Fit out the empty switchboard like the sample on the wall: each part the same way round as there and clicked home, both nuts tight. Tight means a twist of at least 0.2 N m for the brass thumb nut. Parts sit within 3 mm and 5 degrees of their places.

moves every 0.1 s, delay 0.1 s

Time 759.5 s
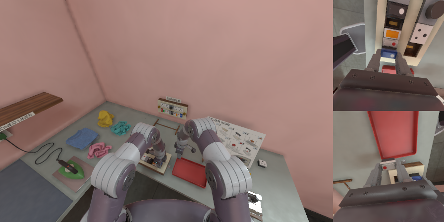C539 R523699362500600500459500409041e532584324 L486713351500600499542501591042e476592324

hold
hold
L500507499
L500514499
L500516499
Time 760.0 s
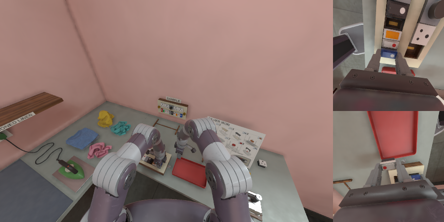C539 R523699362500600500459500409041e532584325 L486715351500600499542501591042e476594325

L500515499
L500516499
L500510499
L500504499
L500498499
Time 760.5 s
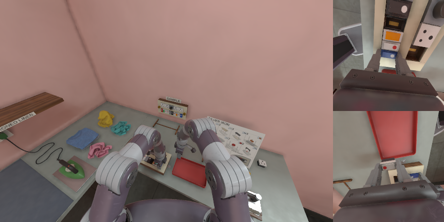C539 R523699363500600501459500409041e532584326 L486718352500600500542501591042e476597327

L500497499
hold
hold
hold
L500497499500500500510
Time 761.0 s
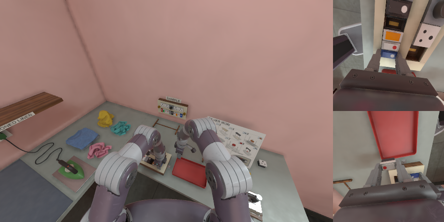C539 R523699362500600500459500409041e532584324 L486718351500600499542501591042e476596326

L500497499500500500508
hold
hold
L500497499
L500484499
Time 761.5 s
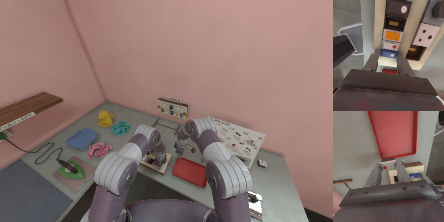C539 R523699362500600500459500409041e532584324 L486717351500600499542501591050e476596326

R497499499 L497469500
R483497497 L483465506500498500500
R465495496 L466469514500497500508
R451493496 L453480520500496500500
R443493497 L445489524500496500500
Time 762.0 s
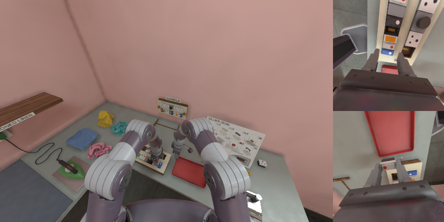C539 R515699362500600500459500409041e526584324 L479704354500600500540500592058e469585324

R440493496 L442495525500496501500
R441494495499500501500 L443497524500496501500
R441496494 L443497524500496501500
R443500494 L443497524501496501500
R453509495 L443498524501496501500
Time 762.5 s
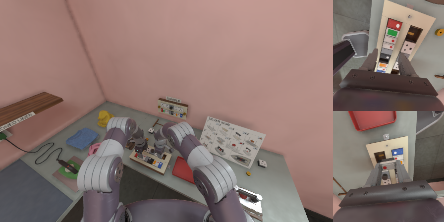C539 R485696360501600500459500409041e510587319 L450701368501600499533500594058e451586328

R465518497 L442498525501496501500
R482524499 L443498525500496502500
R495524499 L445498524500497502500
R501515499 L453498520501497501500
L464498515
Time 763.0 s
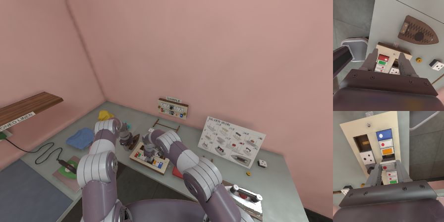C539 R470706359500600499459499409041e501601319 L418700382501600499527501596058e431597333

L480498507501499501500
hold
hold
hold
hold
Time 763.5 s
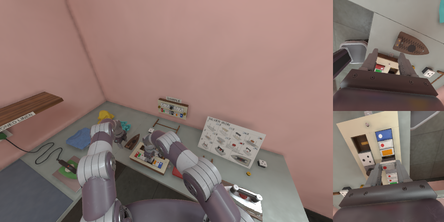C539 R470706359500600500459500409041e501601319 L411700386500600500525500597058e428599333

hold
R501504498
R501510497
R501512498
R501512499
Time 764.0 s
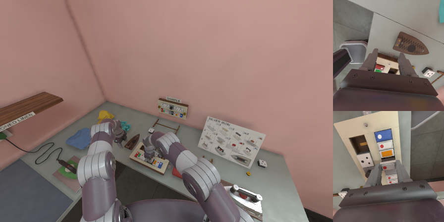C539 R470709358500600499459499409041e501602320 L411700386500600500525500597058e428599333

R501513499
R501514499
R501508499
hold
hold
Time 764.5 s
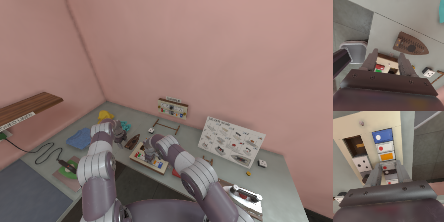C539 R470715359500600500459500409041e500608320 L411700386500600500525500597058e428599334

R501501499500500501510
R501501499500500500508
R501500499500500500500
hold
R501495499
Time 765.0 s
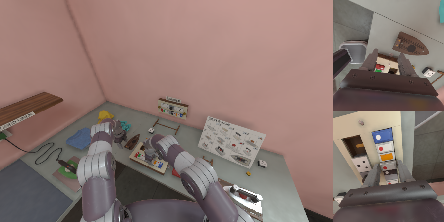C539 R470716358500600500459499409049e500608320 L411700386500600500525500597058e428599333

R502490499
R502489499500500499465
hold
hold
hold
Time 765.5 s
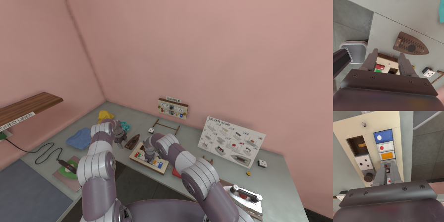C539 R470713359501600500459500409014e500605320 L411700386500600500525500597058e428599333

R501502499
R501508499
R501512499
R501513499
R501514499
R501516499
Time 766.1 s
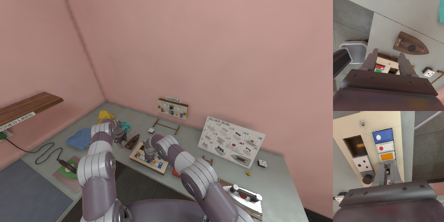C539 R470715359500600500459500409015e500608321 L411700386500600500525500597058e428599334

R501513499
L500500501
R501510499
R501503499
R501500499
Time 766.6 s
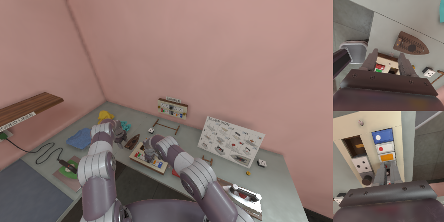C539 R469716360501600500459500409015e499610322 L410700387500600500525500597058e428600335

R501499499
hold
hold
hold
hold
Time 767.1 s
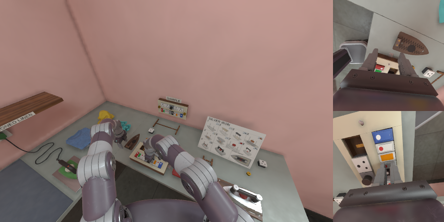C539 R470716359501600500459500409014e500609320 L411700386500600500525500597058e428599333

hold
R502499498
hold
hold
hold
R501482499500498500500
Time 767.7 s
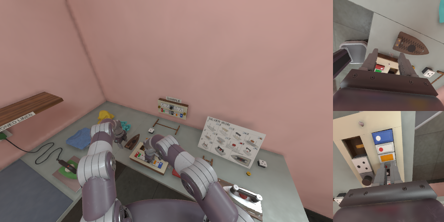C539 R470716358500600500459500409014e500608320 L411700386500600500525500597058e428599333

R501465499500495500540
R501458499500486500540
R501464498500479500522
R501478499500484500500
hold
